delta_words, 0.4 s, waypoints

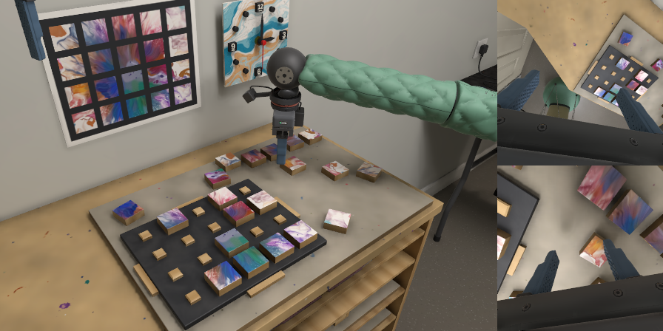R 84 529 843, 0 100 0, 11 0 99, 64. L -315 180 486, 0 100 0, 58 0 81, 110. Camera 611, 0 56 83, 100 -1 0

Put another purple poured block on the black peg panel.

R right 57 down 2 away 103 ccw 27 L away 1 tipaway 0
